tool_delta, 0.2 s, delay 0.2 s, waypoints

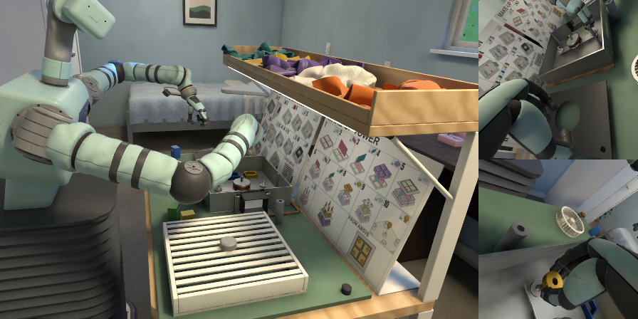R -46 449 961, 0 100 0, -72 0 70, 21, tips 13 23 104, 17 56 105, 3 57 105. L -146 375 1271, 1 100 0, -82 0 57, 19, tips 14 -17 90, 14 -61 92, 5 -36 62. Base. Camera 521, 2 37 93, 100 -4 0

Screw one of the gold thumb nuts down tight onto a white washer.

R499500503500500501486t501512497i500492498m500497499 L500500500500500500501t499500500i501500500m500500500 B500500500
